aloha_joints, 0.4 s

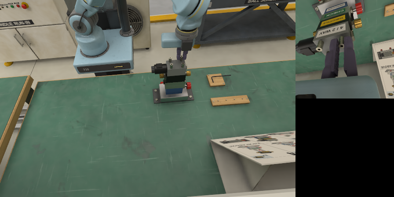R joints -78 36 -45 86 4 82 10, 408 420 219, 0 1 -100, 8 100 1, 9. Torso joints 473. Base. Camera 873 287 654, -56 -1 -83, 6 100 -5
[-1.361, 0.636, -0.785, 1.495, 0.063, 1.424, 0.176, 0.13, 0.473, 0.000, 0.000, 0.000]

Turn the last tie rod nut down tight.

[-1.486, 0.754, -1.077, 1.494, 0.227, 1.547, 0.916, 0.00, 0.472, 0.000, 0.000, 0.000]
